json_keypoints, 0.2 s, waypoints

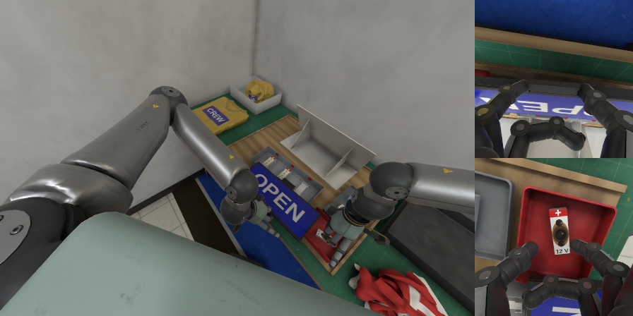R 361 -245 75, -3 -9 -100, -94 33 0, 36, tips 0 -28 145, 23 104 128, 0 26 147, -23 -22 97. L 366 9 72, 43 -30 -85, 53 85 -3, 56, tips 0 37 145, 23 -104 128, 0 -36 148, -23 22 97. Base. Camera 134 31 665, 58 19 -80, 31 -95 0
{"right": {"points": [364.6, -234.0, 194.3, 387.3, -254.1, 74.8, 333.9, -235.5, 74.9], "thumb": [0.0, -27.7, 145.1], "index": [23.0, 104.1, 127.8], "middle": [0.0, 26.5, 147.2], "ring": [-23.0, -21.7, 97.4]}, "left": {"points": [314.4, 44.8, 174.7, 385.7, 40.7, 71.1, 345.7, -23.5, 73.8], "thumb": [0.0, 37.2, 145.2], "index": [23.0, -104.0, 127.9], "middle": [0.0, -36.2, 147.9], "ring": [-23.0, 21.6, 97.5]}, "base": [0.0, 0.0, 0.000]}

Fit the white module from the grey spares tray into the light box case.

{"right": {"points": [396.4, -261.1, 207.0, 418.4, -281.8, 87.4, 368.1, -255.3, 87.1], "thumb": [0.0, -28.5, 144.8], "index": [23.0, 105.3, 126.5], "middle": [0.0, 26.9, 147.9], "ring": [-23.0, -21.6, 97.5]}, "left": {"points": [314.3, 44.6, 174.8, 381.8, 34.5, 71.5, 349.6, -17.4, 73.5], "thumb": [0.0, 32.3, 144.7], "index": [23.0, -103.2, 128.5], "middle": [1.0, -26.7, 146.6], "ring": [-23.0, 21.3, 97.7]}}
